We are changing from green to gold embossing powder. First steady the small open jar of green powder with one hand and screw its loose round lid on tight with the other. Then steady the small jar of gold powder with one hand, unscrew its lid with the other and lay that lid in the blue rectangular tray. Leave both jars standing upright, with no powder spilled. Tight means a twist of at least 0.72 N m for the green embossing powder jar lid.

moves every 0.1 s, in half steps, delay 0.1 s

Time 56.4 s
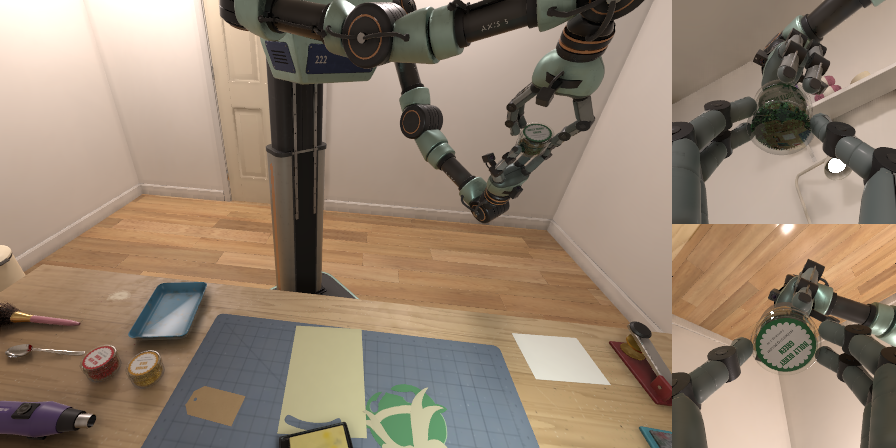C531 R593535389520588544426484565051t500466645i512535647m488534647e517499407 L594542394485417446410534473042t500529644i512471646m488469646e564552484

hold
Ri500501500
Rt500498500m500501500
Ri500499500
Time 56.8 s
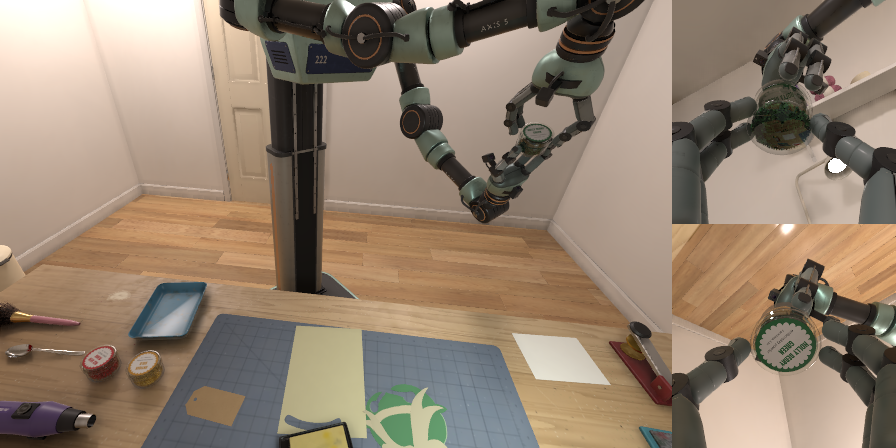C531 R593535389520587544426483566055t500465645i512538647m488536647e517499407 L594542394485417446410534473042t500529644i512471646m488469646e564552484

R494498502500506503500t500498501
R494498502506532516500
R495498504515562530500
R495496504518580540500
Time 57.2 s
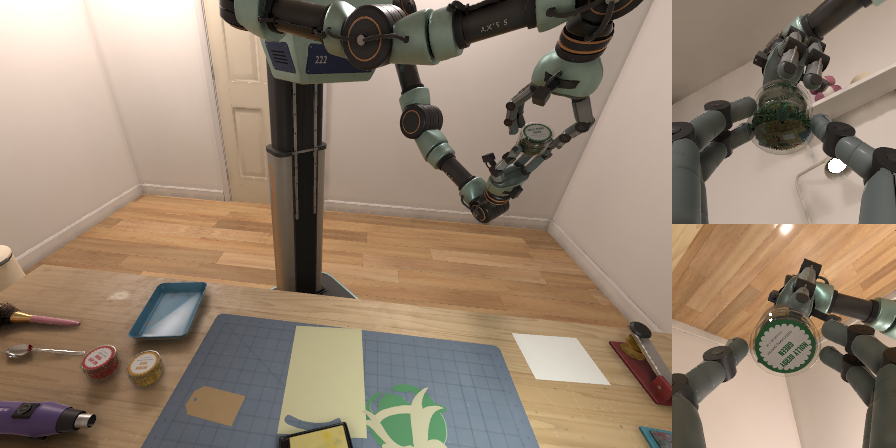C531 R593535389520588544434479572058t500462645i512537647m488537647e517500407 L594542394485417446410534473042t500529644i512471646m488469646e564552484

R494496502520588546500
R494498502522592547500
R494498502520592546500
R494498502522590544500
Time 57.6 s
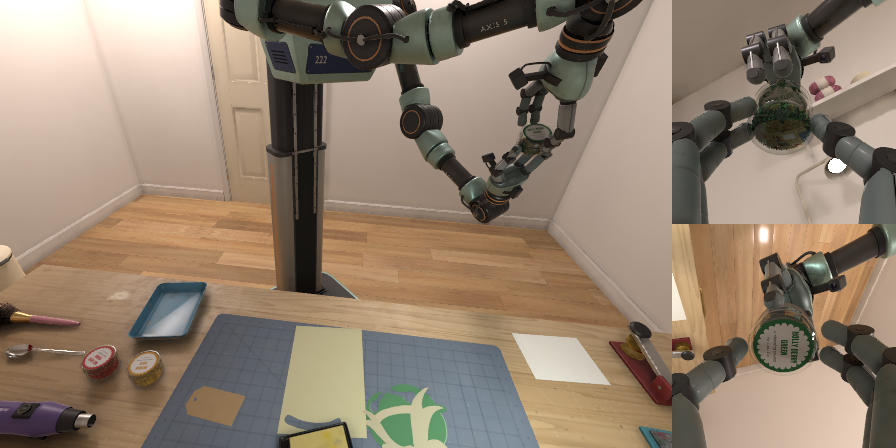C531 R592535389520588544501455589058t500462646i512537647m488537647e517500407 L594542394485417446410534473042t500529644i512471646m488469646e564552484

R494498502522590544500
R494498502518578540500
R495498504514562532500t500504500i500496500m500496500
R497498503507534518500t500508500i500493500m500493500
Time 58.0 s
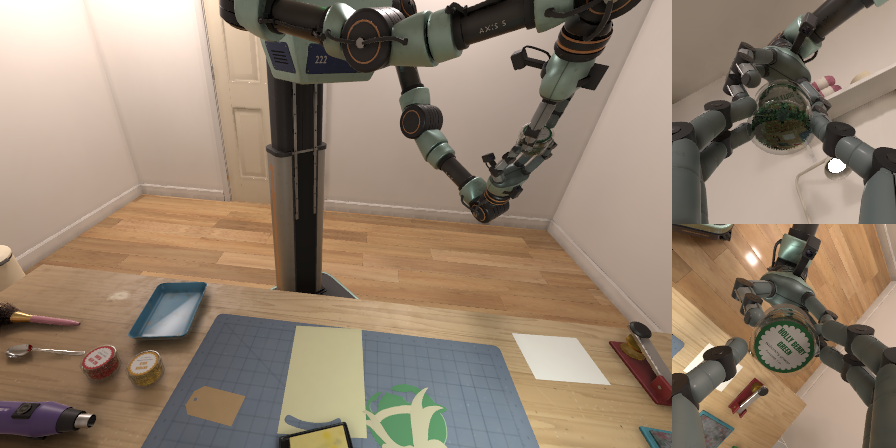C531 R592534389520587544567455559058t500462646i512537647m488537647e516501407 L594542394485417446410534473042t500529644i512471646m488469646e564552484

R497498503502512506500t500509498i500494499m500493499
Rt500519495i500486497m500486497
Rt500530490i500478494m500478494
Rt500531488i500476493m500476493
